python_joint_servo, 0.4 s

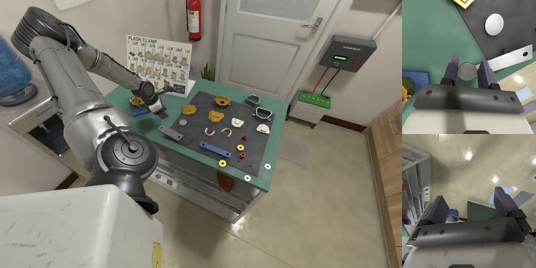R joints 99 62 -89 109 97 -98 47, 479 -335 299, 0 0 -100, 0 -100 0, 94. L joints 57 130 -116 107 125 -18 -43, 48 689 77, 33 8 -94, 22 -98 -1, 41. Torso joints 414. Base. Head 83 53. Camera 169 74 676, 7 60 -80, 99 -12 0
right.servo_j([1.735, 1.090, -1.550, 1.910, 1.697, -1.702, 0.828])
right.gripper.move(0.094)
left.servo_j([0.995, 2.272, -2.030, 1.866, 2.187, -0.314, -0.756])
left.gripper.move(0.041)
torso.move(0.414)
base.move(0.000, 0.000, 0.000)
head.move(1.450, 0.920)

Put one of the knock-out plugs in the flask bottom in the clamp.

right.servo_j([1.735, 1.089, -1.549, 1.909, 1.698, -1.703, 0.829])
left.servo_j([1.128, 2.531, -2.073, 1.827, 2.255, -0.528, -1.006])
left.gripper.move(0.031)
head.move(1.448, 0.920)
